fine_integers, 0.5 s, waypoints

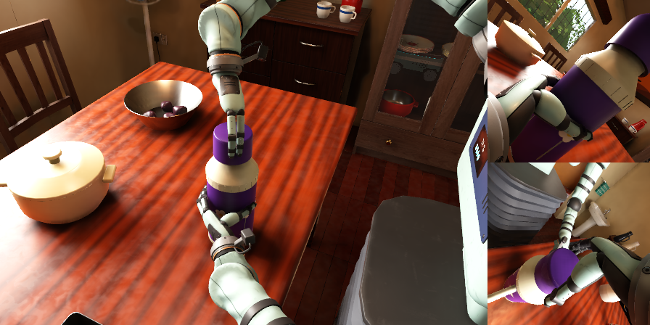R 449 -116 284, 1 0 -100, -50 87 0, 81, tips 13 -14 101, 18 93 102, 4 94 103. L 446 -106 128, -5 -100 3, -100 5 0, 81, tips 13 11 103, 18 -98 98, 4 -99 101. Base. Camera 227 407 674, 28 -73 -63, -92 -38 4
44933,-11559,28414,-8040,30288,-39,8060,1253,-1425,10139,1812,9259,10233,375,9391,10341,44614,-10582,12824,11478,-12132,11835,8060,1299,1084,10250,1822,-9831,9847,411,-9884,10085,0,0,0

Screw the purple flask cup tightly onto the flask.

44749,-11636,28414,-15357,27407,-42,8060,1260,-839,10389,1808,8631,10530,378,8336,10516,44599,-10561,12863,11465,-12141,11851,8060,1379,-3389,10141,1709,-7486,10483,390,-7882,10383,18,35,-1
